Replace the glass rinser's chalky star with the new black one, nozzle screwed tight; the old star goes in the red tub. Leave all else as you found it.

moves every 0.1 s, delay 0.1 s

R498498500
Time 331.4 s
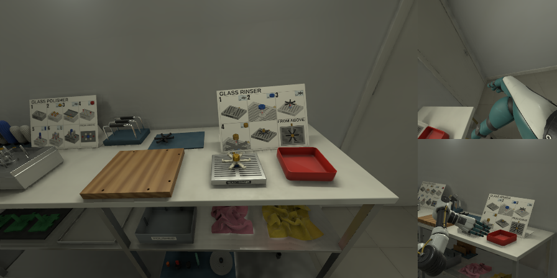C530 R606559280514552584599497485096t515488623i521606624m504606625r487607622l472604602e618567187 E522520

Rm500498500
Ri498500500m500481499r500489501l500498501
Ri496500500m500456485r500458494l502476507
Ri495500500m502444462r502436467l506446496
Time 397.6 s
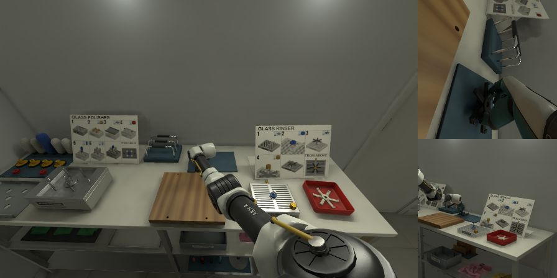C536 R485671428525586545413500549022t515521625i515573626m506543574r490540566l479539560e511607321 E464536

Rt502523493i503477493m500500497r500500497
R500496498t502527492i503474492l501500497
R500490498t502527492i503474492m500500497r500500497
R500482498m500500497r500500497l501500498
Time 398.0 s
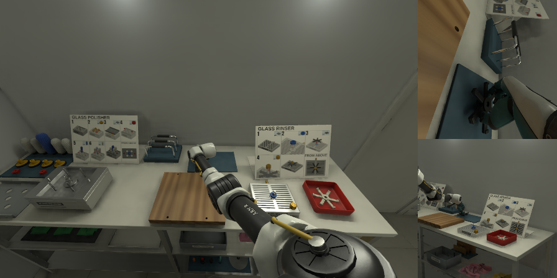C536 R485670428525586545413500549017t515524623i516570625m506543571r490540564l479539558e511607321 E464536

R500470498i504474492m500500497l500500498
R501462495t503527491i504474491m500500497r500500497l500500498
R504461486499497500500
R507468475499495500500t503528491m501500497r500500497l500501498
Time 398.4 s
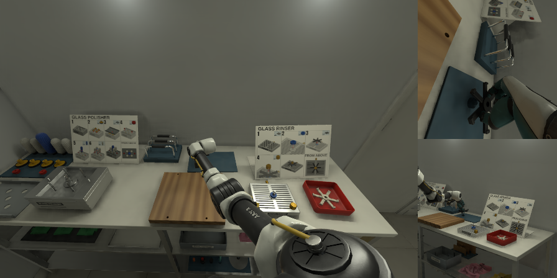C536 R485659427525586545413500549016t515525624i517569625m506543567r490540560l479540555e516612317 E464536

R511476464498492500500
R513484453498490501500
R516490446497488501500i502473491m500501498r500501498l500501498
R516494442497487501500
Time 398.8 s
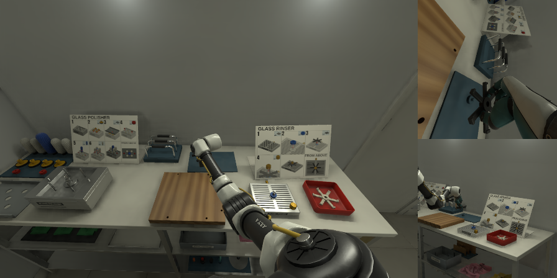C536 R489651413519586546408500539016t515525624i517569625m507543565r490540558l479540553e531624308 E464536

R516494444497487500500t504526492i503474491
R514495448497488500500t503525493i504475492m500501499r499501499l500501499
R513495454497490501500t503523494i504478493r499502499
R510496461497491501500t502521494i504479494
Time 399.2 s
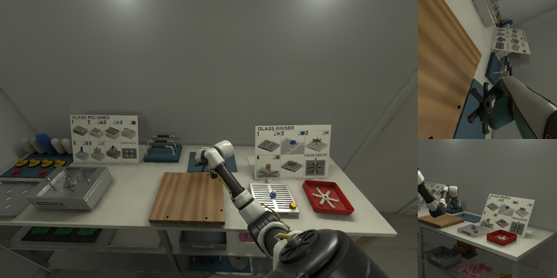C536 R494649395513588547403501525017t515525624i515569625m507544563r490541556l478541551e545628300 E464536

R507497472497494501500t501520495i503481495
R503498485498497500500t501519495r500501500
R500499495499499500500
hold
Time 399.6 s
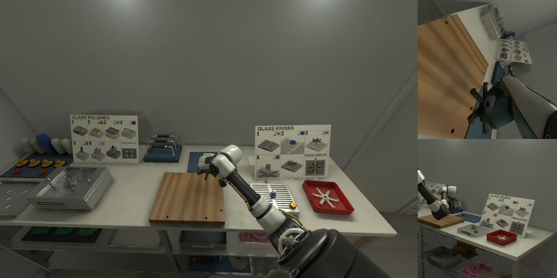C536 R497649383508589545401500517018t515524624i515569625m507545563r490543556l478542551e557627296 E464536

hold
hold
hold
R500499500
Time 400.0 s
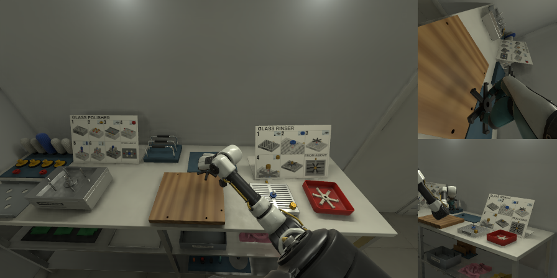C536 R497649383508589545401500517018t515524624i515569625m507545563r490543556l478542551e557627296 E464536

hold
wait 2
B499499497
B495496486
B489491469
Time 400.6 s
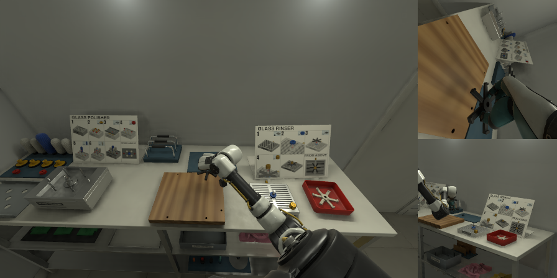C536 R497649384508589545401500517018t515524624i515569625m507545563r490543556l478542551e558627296 E464536

B482487453
B477484440
B474482432
B474481429
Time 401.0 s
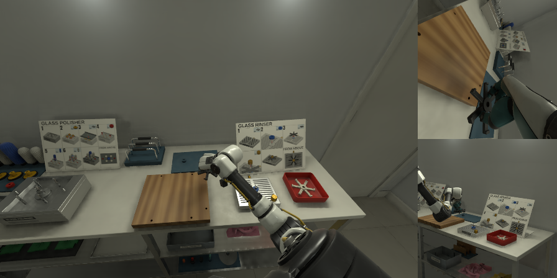C536 R498649383508589545401500517018t515524624i515569625m507545563r490543556l478542551e563627293 E464536

B475482432
B478484440
B482487451
B488492467
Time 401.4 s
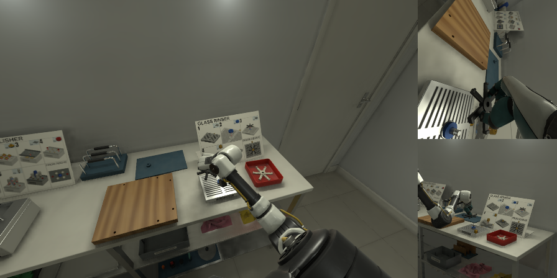C536 R496649383508589545401500517018t515524624i515569625m507545563r490543556l478542551e556627296 E464536

B494496485
hold
hold
hold
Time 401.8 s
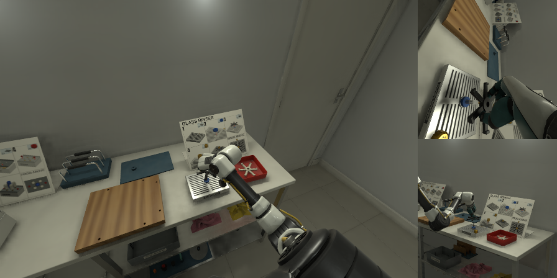C536 R496649384507589545401500516018t515524624i515569625m507545563r490543556l478542551e556627297 E464536

hold
hold
hold
hold
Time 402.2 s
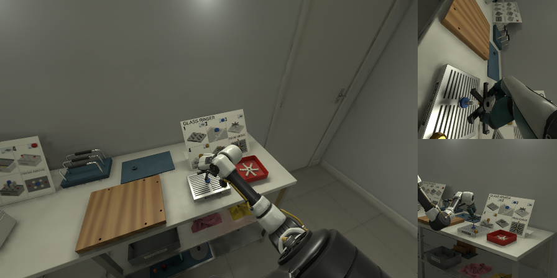C536 R497649384508589545401500517018t515524624i515569625m507545563r490543556l478542551e557627296 E464536

hold
Rt500520495
hold
R499499499
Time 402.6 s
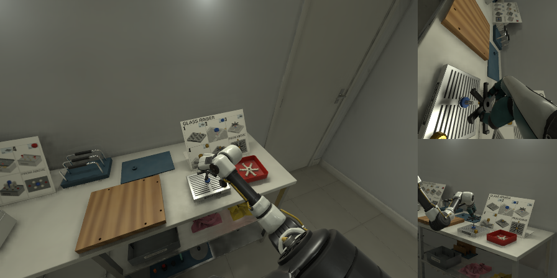C536 R497649384508589545401500517018t514524624i515569625m507545563r490543556l478542551e557627296 E464536

R499505499495500501500
R498511500491500501500t502519495
R498512500490500501500
R498508500493500501500t502518496i503482495
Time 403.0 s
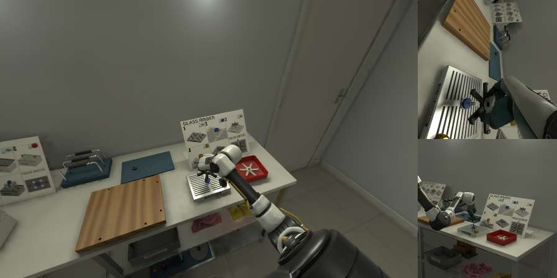C536 R497652384507592538401501517018t513524624i515569625m507545563r490543556l478542551e555627298 E464536

R499504500496500501500
R499501499498500500500
R499500499499500500500
R499499498499500500500
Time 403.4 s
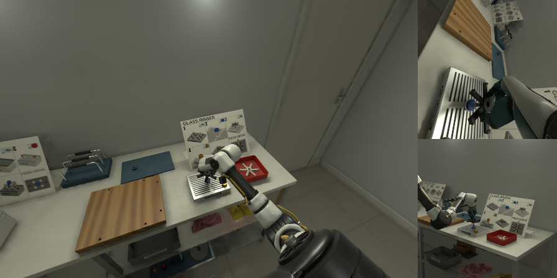C536 R496654383506594533401501517018t513524624i515569625m507545563r490543556l478542551e555626299 E464536

hold
R500498499
hold
hold
hold
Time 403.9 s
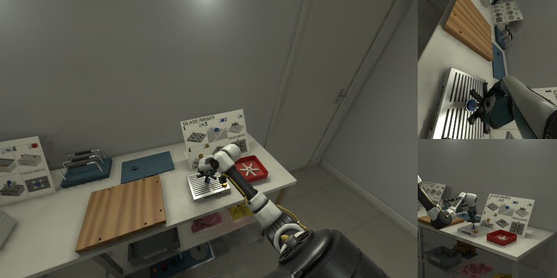C536 R496655383506595532401501517018t513524624i515569625m507545563r490543556l478542551e555626299 E464536

R499499499
R500502499500502500500
R500504499500503501500
R500505499499503501500t503517496i502483496
R500505499499502501500
R500505499
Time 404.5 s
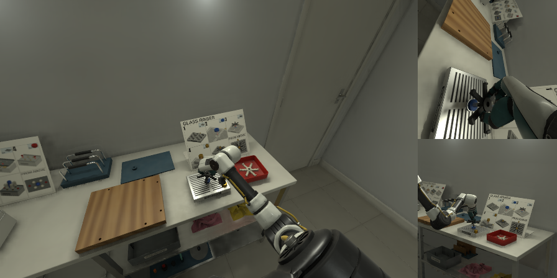C536 R497656383506595531402500519018t513524624i515569625m507545563r490543556l478542551e555627298 E464536

R500505498500501500500
R499504499t502516496i503484496
R499504499t502515496i503485496
R499505499t501515497
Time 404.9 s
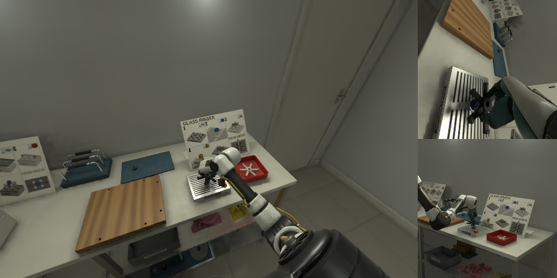C536 R497659383506595531402500521018t514524624i515569625m507545563r490543556l478542551e554627297 E464536

R500505499t501516496
R500505499t502519495i502482495
R499504499t502520495i502481495
R499504499
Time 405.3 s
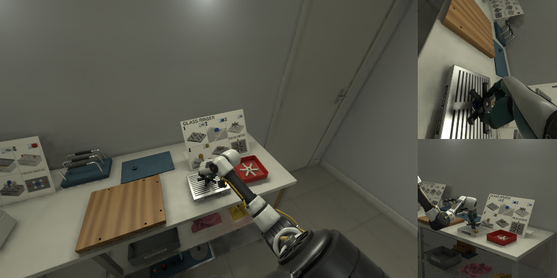C536 R497661383506595530402500521018t514524624i516569625m507545563r490543556l478542551e554628297 E464536

R499505499
R500505499
R500505498
R500504499t502518496i501483496
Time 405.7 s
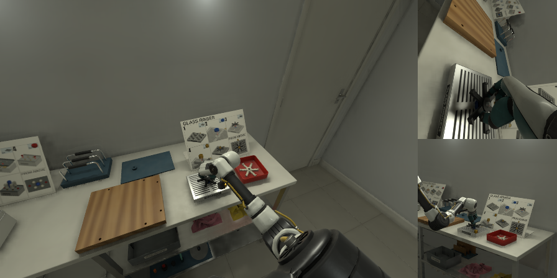C536 R497664383506595531402500521018t514524624i516569625m507545563r490543556l478542551e553629296 E464536

R499502499
Rt503517496i502484496
Rt502515496i502485496
Rt502513497i502487497
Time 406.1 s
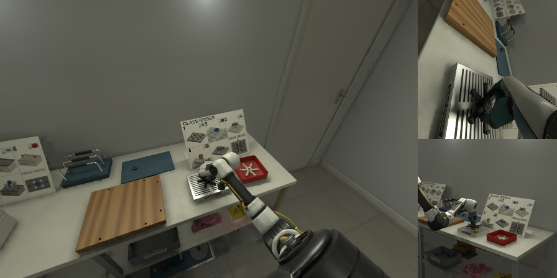C536 R497665384506595531402500521018t514524624i515569625m507545563r490543556l478542551e553629296 E464536

R499499500t502512497i502489497
Rt502512498
hold
hold
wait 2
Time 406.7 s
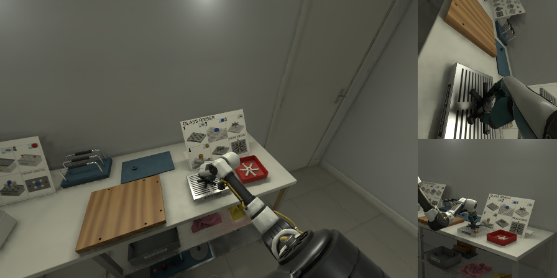C536 R497665384506595531402500521019t515523624i515569625m507545563r490543556l478542551e552629296 E464536

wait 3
Rt501507499i501494499
R500500499500499500500t500501500i500499500
R500500498500498500500t500498500i500502500
Rt500496500i500504500
Rt500492500i500508500m500499502r500499502l500499501
R499497499t501491500i500509500m500499506r500498504l500498504
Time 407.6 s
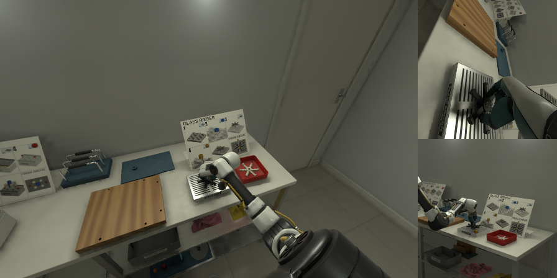C536 R497665383506595531402500519023t514521625i515572625m507545563r490543556l478542551e553629296 E464536

R499490500500501500500i500507500r500499503l501497504
R500482499t501498500i500502500m500500506r500499506l501498505
R503475498501499500500t500501500i500499500m499500506l500500503
R508472496502494501500t500502500r500500504l500500503
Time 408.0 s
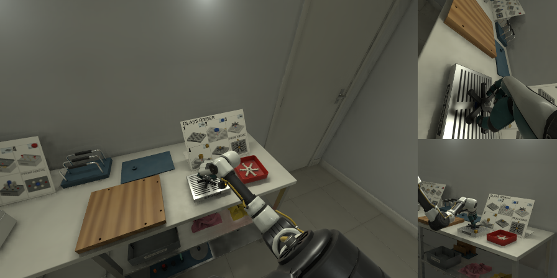C536 R497662383506595530402500520034t515513625i515580625m507544569r490541560l479539555e553628296 E464536

R515479495504483501500m500500503r500500502
R521490493506472501500r500500502l501499502
R526499492507466502500m500500501l501500502
R528502491506465503500
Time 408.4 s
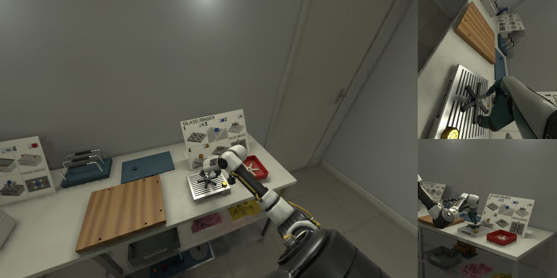C536 R503655382496593537400498494031t515515625i515579625m506544574r490541565l479539558e571617301 E464536

R528503492506465503500r500499501
R528502492507465502500
R525502493507468502500
R523502494505472502500
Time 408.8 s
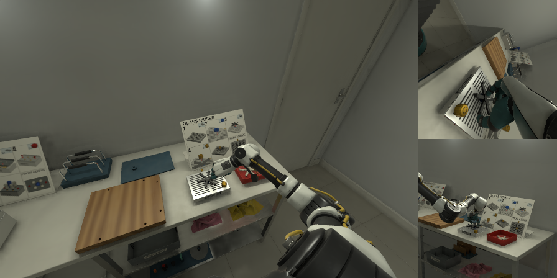C536 R513656379476589539413498450031t515515625i515579625m506544574r490540566l479539560e580606305 E464536

R516501495503479502500
R510500497502487501500
R504499498501493500500
R502500498501497499500
